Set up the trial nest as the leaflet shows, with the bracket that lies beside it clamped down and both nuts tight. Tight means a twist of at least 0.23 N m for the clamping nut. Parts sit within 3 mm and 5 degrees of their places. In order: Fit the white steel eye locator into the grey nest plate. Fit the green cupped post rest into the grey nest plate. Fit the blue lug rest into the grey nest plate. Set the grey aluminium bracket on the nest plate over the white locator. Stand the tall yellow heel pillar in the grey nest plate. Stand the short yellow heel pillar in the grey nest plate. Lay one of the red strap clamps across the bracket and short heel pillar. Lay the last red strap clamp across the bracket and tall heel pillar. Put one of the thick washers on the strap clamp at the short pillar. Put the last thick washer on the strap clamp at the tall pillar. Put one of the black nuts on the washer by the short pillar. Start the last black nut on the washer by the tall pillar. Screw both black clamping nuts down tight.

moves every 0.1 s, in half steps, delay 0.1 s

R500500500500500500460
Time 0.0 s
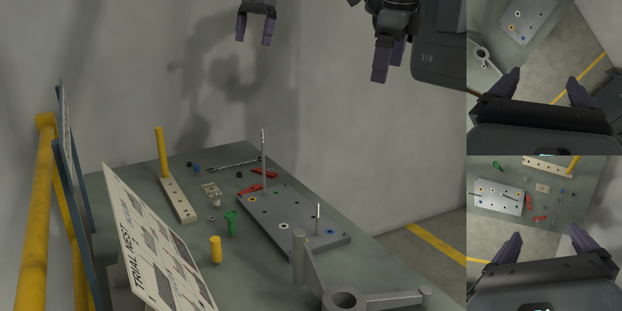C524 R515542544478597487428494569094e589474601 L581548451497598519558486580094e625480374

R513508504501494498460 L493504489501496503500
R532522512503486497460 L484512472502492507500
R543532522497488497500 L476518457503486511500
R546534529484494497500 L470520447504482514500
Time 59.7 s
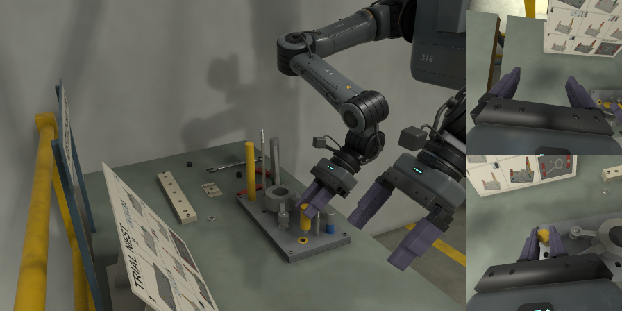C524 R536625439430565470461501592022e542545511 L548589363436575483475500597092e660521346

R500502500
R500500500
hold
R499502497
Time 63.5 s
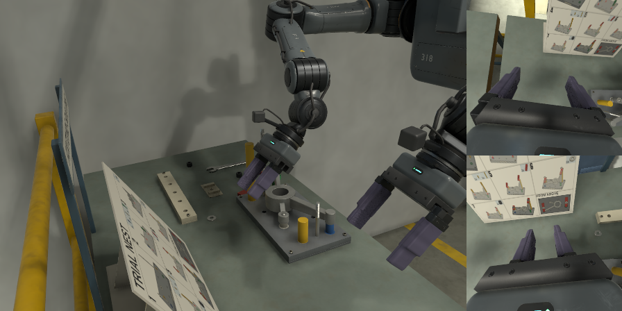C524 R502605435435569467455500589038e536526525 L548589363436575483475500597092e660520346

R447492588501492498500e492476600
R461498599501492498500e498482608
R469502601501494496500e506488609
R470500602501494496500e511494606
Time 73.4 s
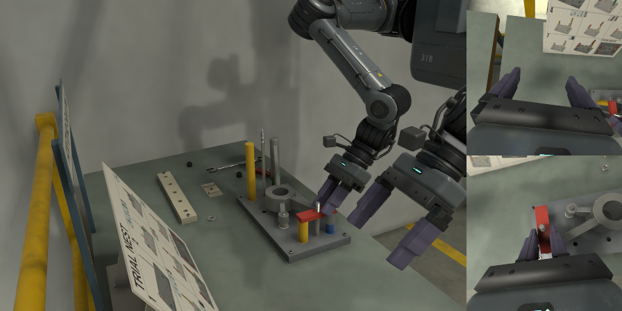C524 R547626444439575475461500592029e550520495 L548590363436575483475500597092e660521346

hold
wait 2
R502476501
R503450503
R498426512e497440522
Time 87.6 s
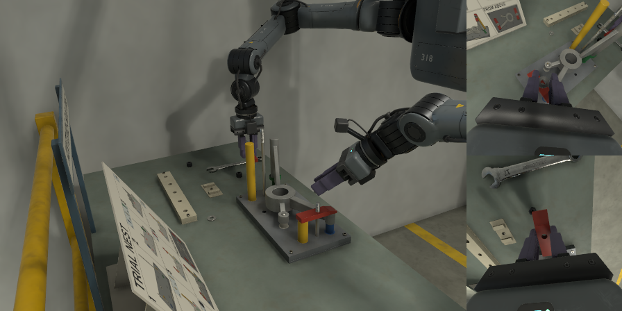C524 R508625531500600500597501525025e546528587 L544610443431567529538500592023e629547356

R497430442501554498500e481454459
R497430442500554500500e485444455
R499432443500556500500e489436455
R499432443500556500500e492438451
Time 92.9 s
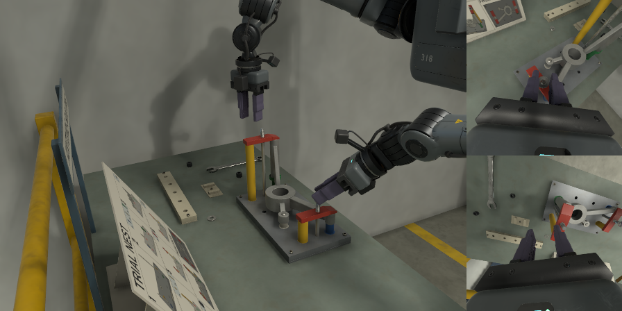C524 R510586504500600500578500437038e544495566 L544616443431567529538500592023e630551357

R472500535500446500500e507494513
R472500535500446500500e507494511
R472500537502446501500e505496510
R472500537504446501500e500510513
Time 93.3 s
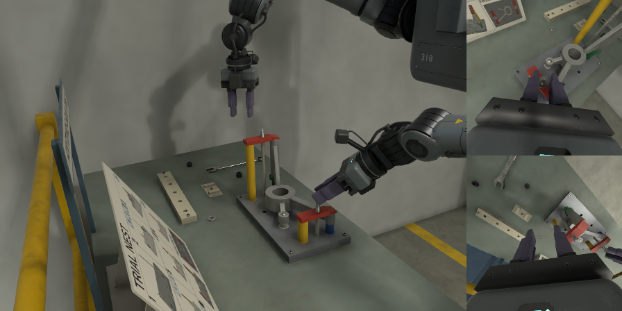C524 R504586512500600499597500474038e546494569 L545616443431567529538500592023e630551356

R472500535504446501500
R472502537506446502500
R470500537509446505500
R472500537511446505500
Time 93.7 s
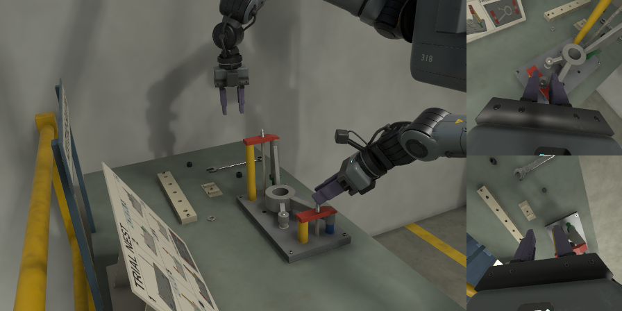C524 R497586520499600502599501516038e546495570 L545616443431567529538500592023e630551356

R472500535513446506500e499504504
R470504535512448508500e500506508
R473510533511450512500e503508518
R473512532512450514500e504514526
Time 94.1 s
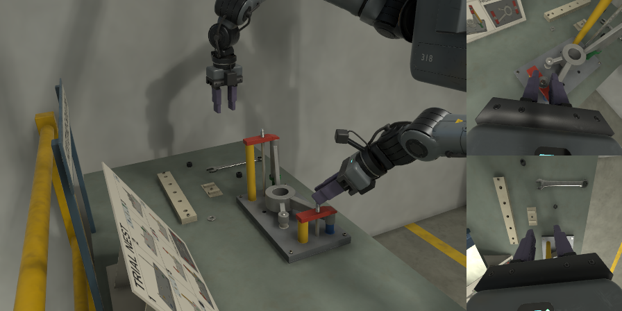C524 R491587528492599509584502554038e546495571 L544615443431567529538500592023e630551357

R475518528511450518500e505524537
R475524521510450522500e505540550
R478528518509452524500e508556561
R478530518509452526500e515564567
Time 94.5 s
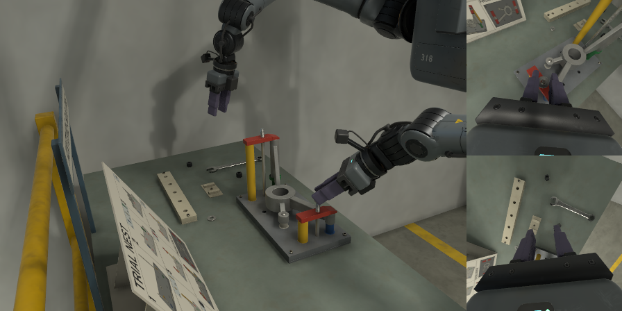C524 R485591534474596511556506582038e547500579 L544615443431567529538500592023e630551356

R478530516507452525500e522568570
R480528517507454525500e528562565
R478530516506454527500
R479530512506452527500e540550561
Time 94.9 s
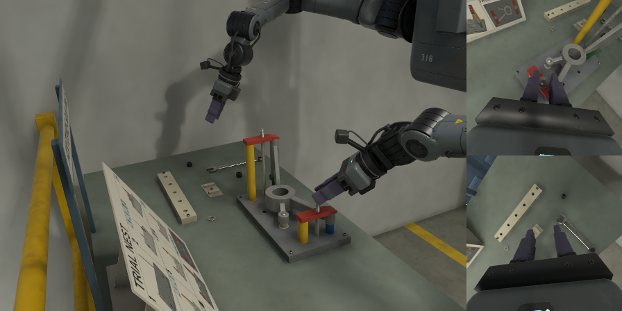C524 R480597538454589504522507597038e552514594 L544616443431567529538500592023e630551356

R481530513507452525500e545548558
R483528514505456525500
R487520508504464520500
R492514506503474516500
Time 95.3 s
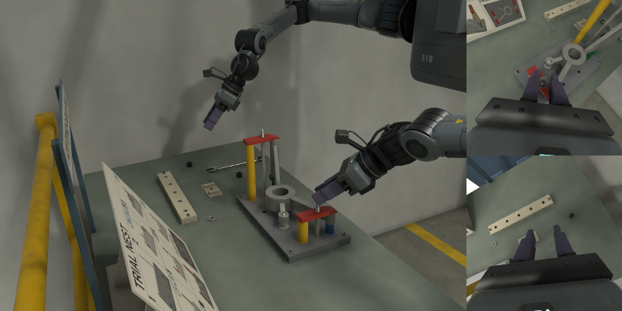C524 R476604541439578489486503599038e561524606 L545616443431567529538500592023e630551356

R495508503501486509500
hold
hold
L499504504e491492503
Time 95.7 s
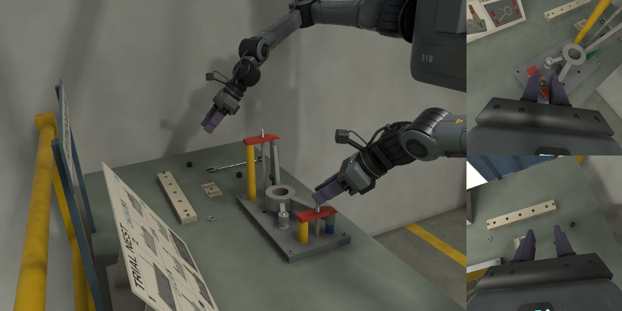C524 R474606542435574483474499596038e564526609 L545616443431567529538500592023e630551356

L496508507e487496507
L496508505e494504505
L499506502e499506504
L501506498e499502502
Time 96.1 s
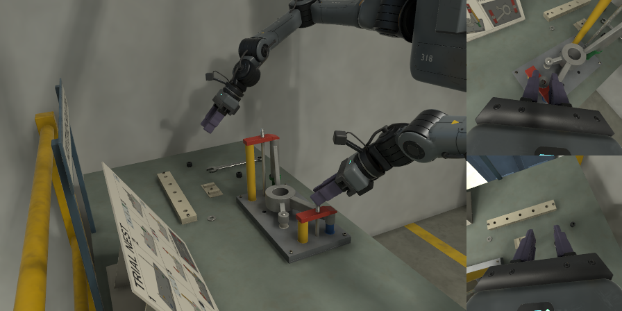C524 R474606542435574483474500596038e564526609 L544617444431567529538500592023e628551357

L501506498e502504501
hold
hold
L500502500499500497500
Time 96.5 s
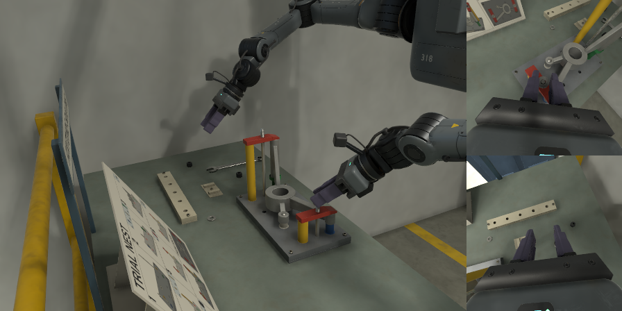C524 R474606542435574483474500596038e564526609 L544618444431566529538500592023e628551357

hold
hold
L502508501
L502518501
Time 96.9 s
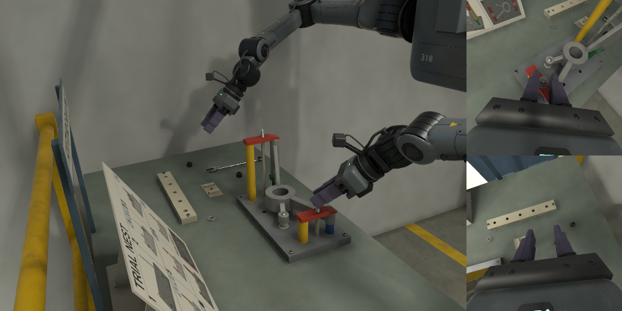C524 R474606542435574483474500596038e564526609 L544618444432567528538500592023e628551358

L502524501
L502522501
hold
L502504501
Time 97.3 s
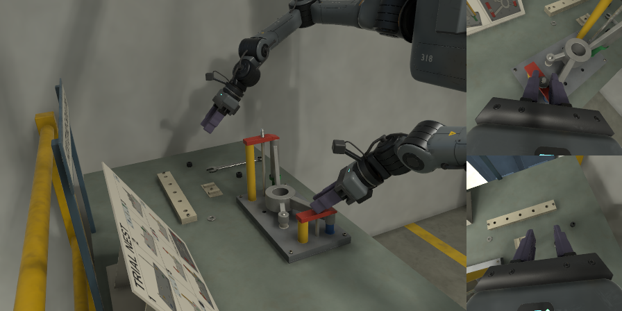C524 R474606542435574483474500596038e564526609 L544622444431567528538500592023e628554358

hold
hold
L502502501500500500514
hold
hold
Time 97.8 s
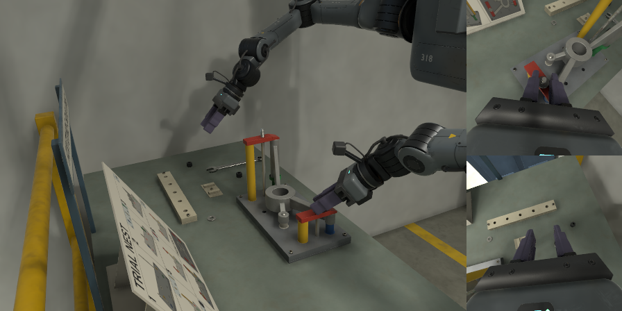C524 R474606542435574483474500596038e564526609 L544623444431567528538501592023e628554358

hold
hold
hold
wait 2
L503476499
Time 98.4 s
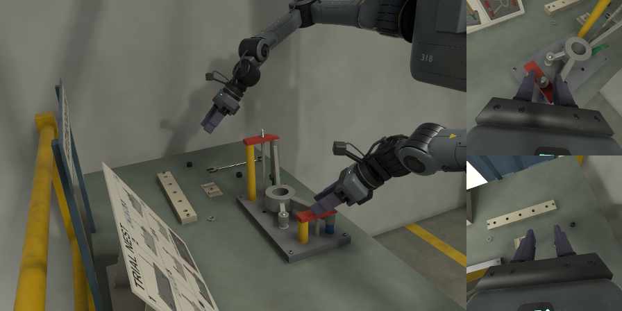C524 R474606542435574483474500596038e564526609 L544623444431567528538500592037e628554358

L499454496500500500512
L470456489
L436474484
L411500489
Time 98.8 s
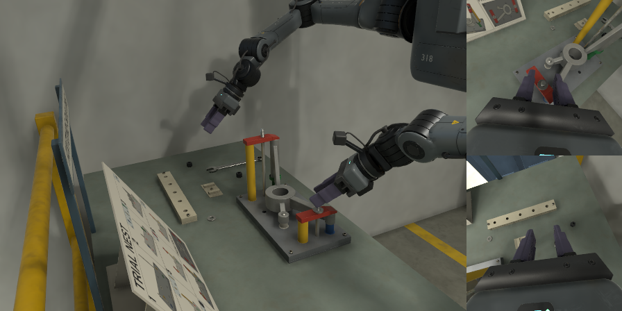C524 R475606542435574483474500596038e564526609 L542616443431567528538500592043e628550357

L401520494
L401532509e440514546
L402534526e432514558
L405534537499500502500
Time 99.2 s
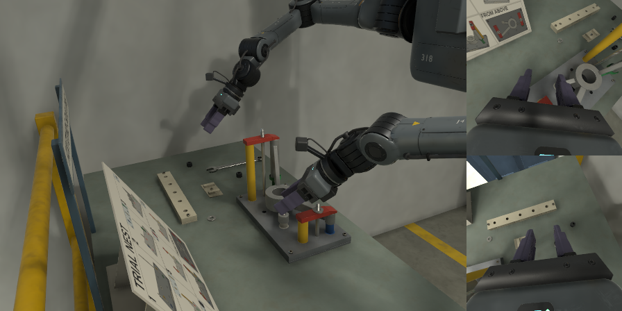C524 R474606542435574483474500597038e564526609 L521619442432567528538500592049e616551365

L407536544
L411536550
L416534556
L427534567501500503500
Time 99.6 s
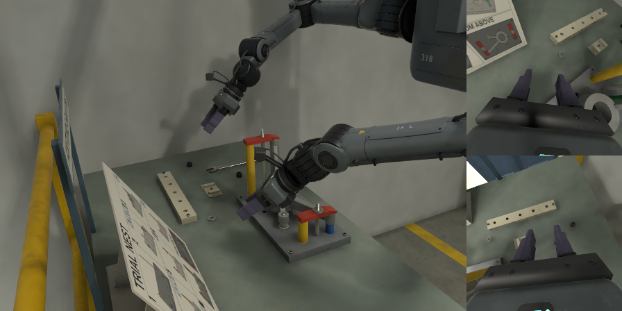C524 R474606542435574483474500597038e564526609 L500627452431567529539500592049e601556382

L438532579
L450530579
L460526569
L471526546
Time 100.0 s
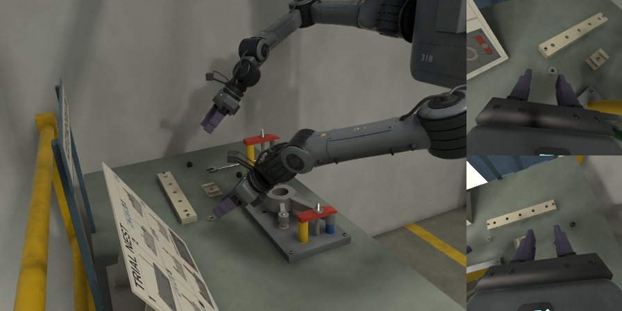C524 R474606542435574483474500597038e564526609 L486633468431566529539500592049e591561404

L482526524
L491516508
hold
hold
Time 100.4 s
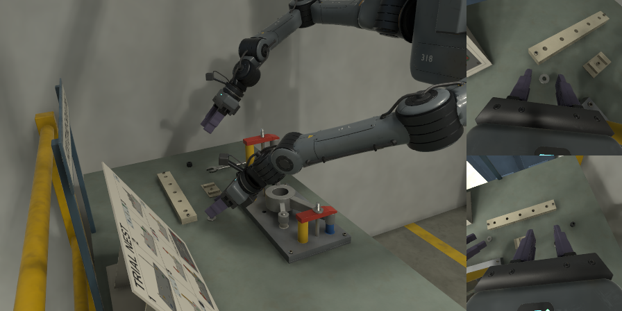C524 R474606542435574483474500596038e564526609 L481638474431566529539500592049e589563417

hold
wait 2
L500502500
hold
hold
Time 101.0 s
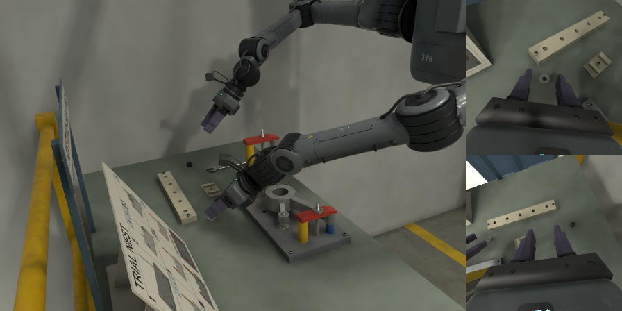C524 R474606542435574483474500596038e564526609 L481638474431566529538500592049e589564417

hold
L491514508
L483530514
L482530517499500502500
L486524510
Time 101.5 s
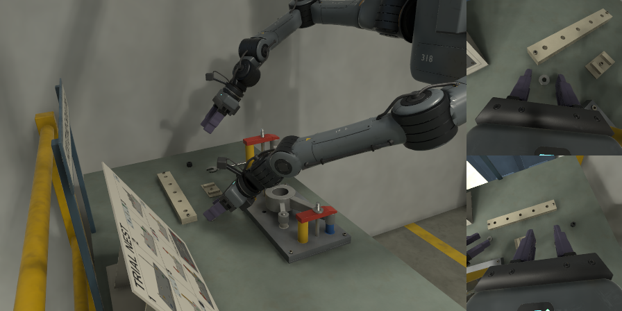C524 R474606542435574483474500596038e564526609 L479642476431566529538500592049e589565423

L493514502
hold
L498502499
L498502499500500500460
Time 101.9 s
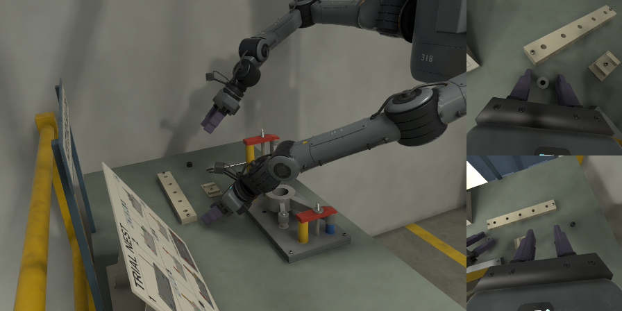C524 R474606542435574483474500596038e564526609 L478645477430566529539500592049e589567431

L498502499500500500460
L500502500500498500460
L498502499498498499460
L497502495498500499472
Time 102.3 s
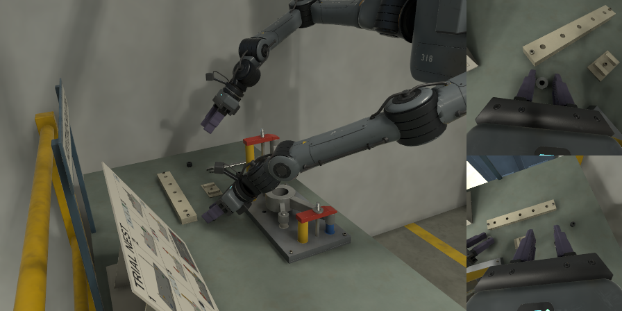C524 R474606542435574483474500596038e564526609 L478645478430566529539500592028e589567431

hold
hold
hold
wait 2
L502480501
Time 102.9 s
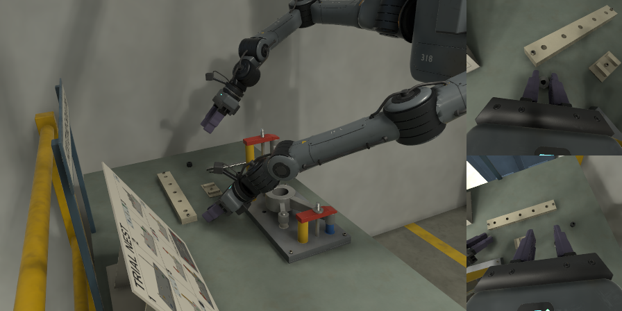C524 R474606542435574483474500596038e564526609 L477645477430566529538500592023e589566432

L504454501500500500500
L506424502500502500500
L509406505500506500500
L514396510500508500500
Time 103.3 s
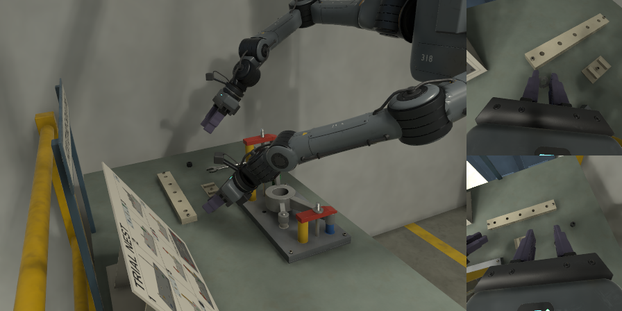C524 R474606542435574483474500596038e564526609 L478636477431566529539500592023e588562422

L517396512502510501500
L517396512500510500500
L518394510501510498500
L517394512501510498500
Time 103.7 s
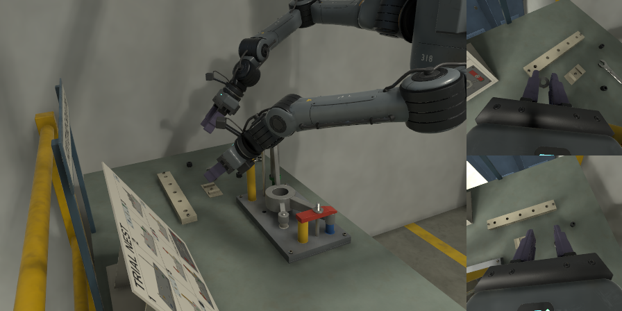C524 R474606542435574483474500596038e564526609 L482613479432565533545501589023e586551409

L517396512500510500500
L523396513500510500500
L531404516501510498500
L556438528501510498500
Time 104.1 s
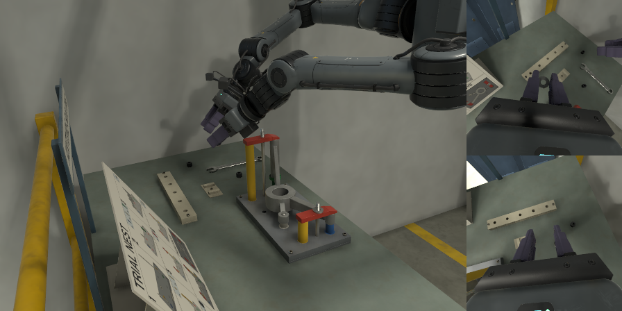C524 R474606542435574483474500596038e564526609 L486589481435566538551501586023e586539403

L584472541500510500500
L596492547500510500500
L593500546501510498500
L578510539501508498500
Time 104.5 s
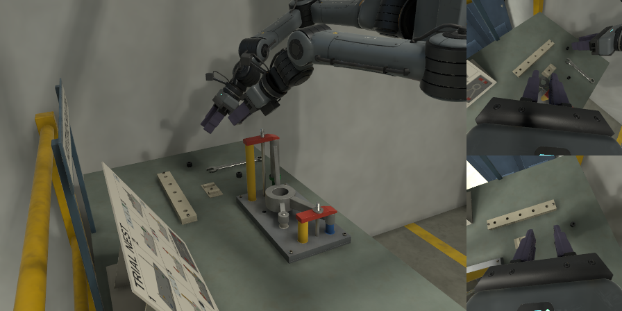C524 R475606542435574483474500596038e564526609 L503581489438566543557501582023e588535397

L560520529502506501500
L536528518
L511530505
L500520500
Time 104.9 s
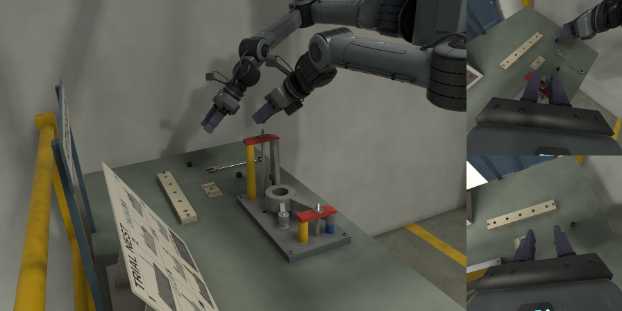C524 R474606542435574483474500596038e564526609 L516584496440565546561500579023e589538395

hold
hold
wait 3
L498498499
hold
